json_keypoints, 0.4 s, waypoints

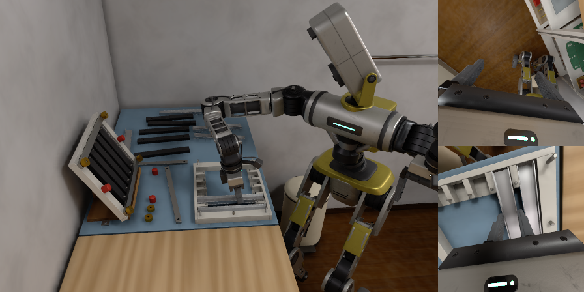R 383 -202 30, -14 14 -98, 70 72 0, 29. L 300 300 222, 0 0 -100, -7 -100 0, 110. Base. Camera 1129 361 818, -64 -56 -53, -66 75 0
{"right": {"points": [400.0, -219.1, 147.7, 365.9, -220.0, 30.1, 399.9, -185.0, 30.1]}, "left": {"points": [299.5, 300.2, 342.0, 295.5, 235.2, 222.0, 304.2, 364.9, 221.9]}, "base": [0.0, 0.0, 0.000]}

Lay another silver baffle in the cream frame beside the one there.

{"right": {"points": [399.0, -218.1, 140.0, 375.9, -209.6, 22.1, 389.9, -195.3, 22.1]}, "left": {"points": [299.3, 300.0, 341.5, 295.3, 235.0, 221.6, 304.1, 364.7, 221.4]}}
